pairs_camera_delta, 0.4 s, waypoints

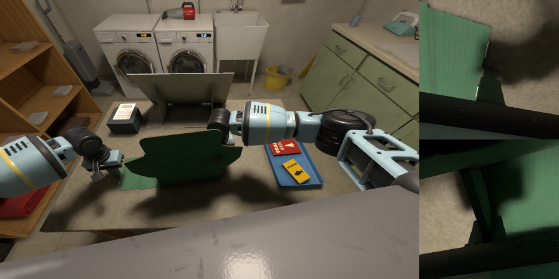R 31 78 645, 0 62 78, -99 12 -10, 9. L -368 134 615, -1 62 78, -99 13 -11, 0. Base. Head -10 52. Camera 577, 0 -62 -78

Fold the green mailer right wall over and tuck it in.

R: position x=+0 y=+4 z=+4 rotation rx=-0.2 ry=-0.1 rz=+0.6 grip=-1 | L: position x=+14 y=-7 z=-5 rotation rx=+0.2 ry=+2.2 rz=-1.7 | base forward=+0 left=+0 turn_left=+0.0 | head pan=+0.1 tilt=+0.0
